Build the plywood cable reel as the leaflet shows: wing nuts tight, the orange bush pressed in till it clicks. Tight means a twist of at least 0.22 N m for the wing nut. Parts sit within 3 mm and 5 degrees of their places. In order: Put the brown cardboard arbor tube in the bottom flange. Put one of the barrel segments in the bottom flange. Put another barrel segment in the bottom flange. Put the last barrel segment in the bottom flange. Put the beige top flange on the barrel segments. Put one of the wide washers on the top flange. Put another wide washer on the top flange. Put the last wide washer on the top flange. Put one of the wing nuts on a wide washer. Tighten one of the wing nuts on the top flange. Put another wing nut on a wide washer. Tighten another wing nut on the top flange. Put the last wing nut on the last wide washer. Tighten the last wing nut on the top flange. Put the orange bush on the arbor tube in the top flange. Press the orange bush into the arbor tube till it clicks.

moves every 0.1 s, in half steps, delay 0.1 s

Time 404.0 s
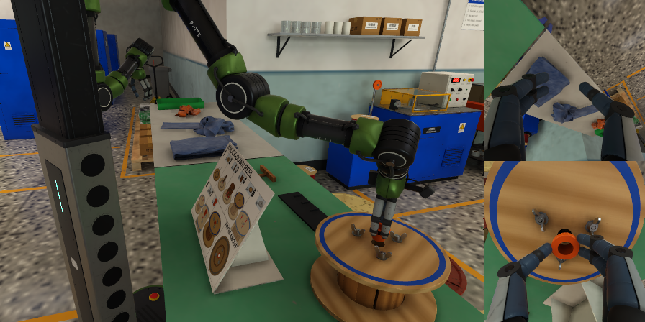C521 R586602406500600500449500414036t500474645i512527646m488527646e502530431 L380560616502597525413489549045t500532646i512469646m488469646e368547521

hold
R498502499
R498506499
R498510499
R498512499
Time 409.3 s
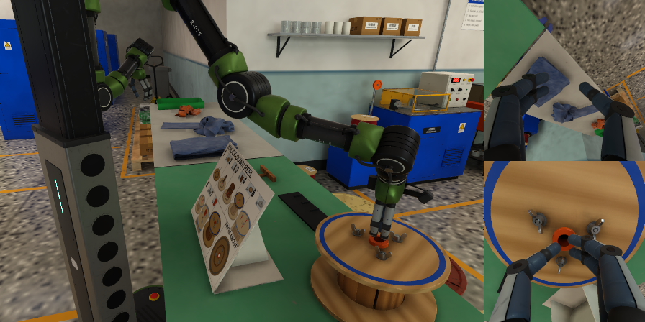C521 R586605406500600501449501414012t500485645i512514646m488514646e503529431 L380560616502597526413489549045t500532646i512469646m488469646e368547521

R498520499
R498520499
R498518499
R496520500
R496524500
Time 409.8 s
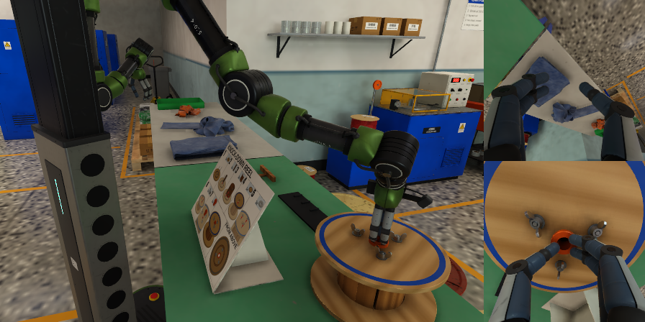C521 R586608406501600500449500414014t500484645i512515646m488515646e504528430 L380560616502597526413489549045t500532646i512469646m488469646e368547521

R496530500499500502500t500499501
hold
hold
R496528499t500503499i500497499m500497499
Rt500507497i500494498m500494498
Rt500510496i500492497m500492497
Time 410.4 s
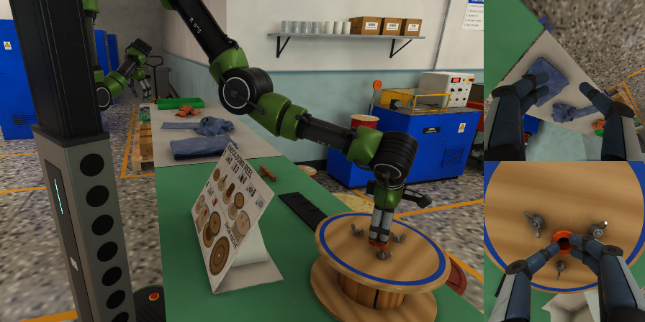C521 R586608406501600500449500414014t500484645i512515646m488516646e505527430 L379560617502597525413489549045t500532646i512469646m488469646e368547521

Rt500514495i500490497m500490497
R496510500t500508498i500495499m500495499
R499482504t500492502i500508503m500508503
R493446519t500475505i500522504m500521504
R479408537t500472505i500525504m500524504
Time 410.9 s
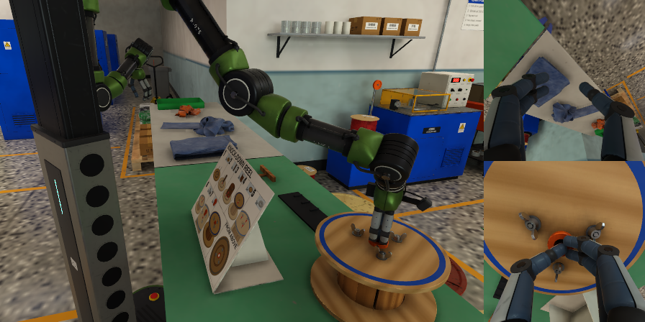C521 R586608406500600500449500414003t500491642i512511644m488511644e504529431 L380560616502597526413489549045t500532646i512469646m488469646e368547521

R453392567
R427400601
R410418622i500504500
R405436635
R413452625
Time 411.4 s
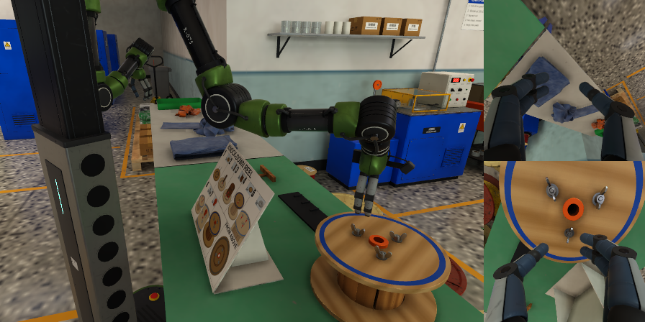C521 R578591420500600499449499414049t500466646i512532647m488532647e490539441 L380560616502597526413489549045t500532646i512469646m488469646e368547521

R428464603
R449476570
R470486538
R485494516
hold
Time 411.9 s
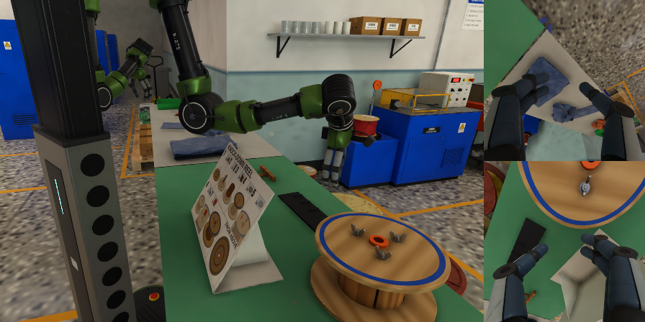C521 R565584439500600499449499414050t500466646i512533647m488532647e475545450 L380560616502597525413489549045t500532646i512469646m488469646e368547521

hold
hold
hold
hold
hold
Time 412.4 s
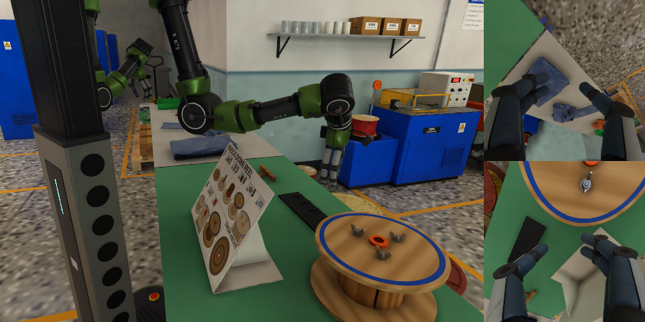C521 R564584439500600500449499414050t500466646i512533647m488532647e475545451 L380560616502597526413489549045t500532646i512469646m488469646e368547521

hold
hold
hold
hold
hold
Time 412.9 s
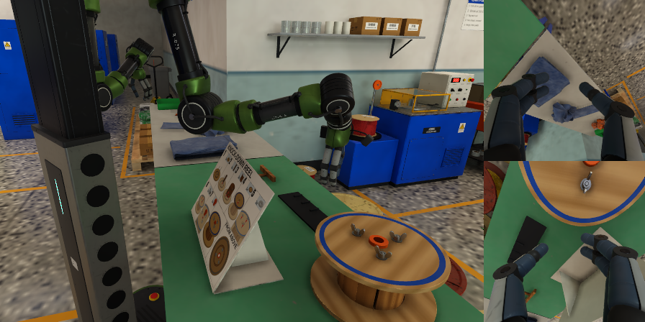C521 R564584439500600500449499414050t500466646i512533647m488532647e475545451 L380560616502597526413489549045t500532646i512469646m488469646e368547521

done
